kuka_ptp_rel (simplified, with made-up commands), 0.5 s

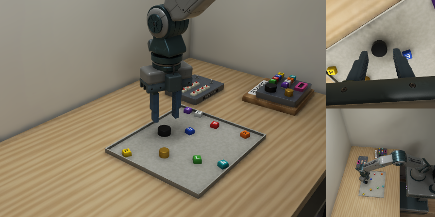R joints -30 42 -25 97 23 47 20, 588 109 875, 0 0 -100, -44 -90 0, 42. Torso joints 502. Base. Camera 81 780 1318, 54 -71 -45, -79 -62 2

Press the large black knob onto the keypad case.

PTP_REL {A1 0.00, A2 1.29, A3 0.39, A4 0.02, A5 0.57, A6 -1.02, A7 -0.65}
